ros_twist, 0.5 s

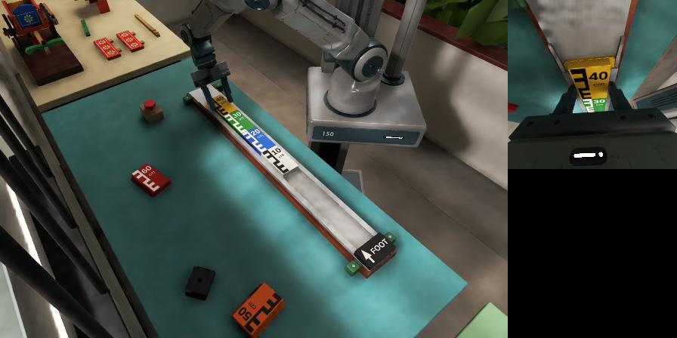R 86 -412 51, 39 35 -85, -66 75 1, 55. Base. Camera 998 -218 785, -65 -6 -75, -9 100 -1

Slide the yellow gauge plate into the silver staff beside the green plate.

twist: {linear: {x: 0.002, y: -0.001, z: -0.001}, angular: {x: 0.00, y: 0.00, z: 0.00}}
gripper: {position: 0.090}
cmd_vel: {linear: {x: 0.000, y: 0.000}, angular: {z: 0.000}}
